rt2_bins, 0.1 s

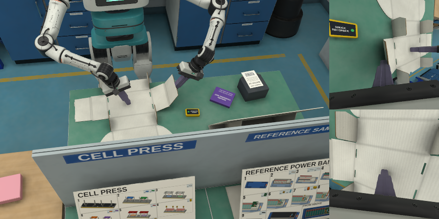R 484 -10 15, 0 34 -94, 2 -94 -34, 0. L 486 227 72, 1 -55 -83, 1 -83 55, 0. Base. Camera 1465 -46 1272, -58 14 -81, 19 98 3

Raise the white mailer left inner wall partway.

0 128 128 128 128 128 128 255 128 117 136 136 128 128 254 128 128 128
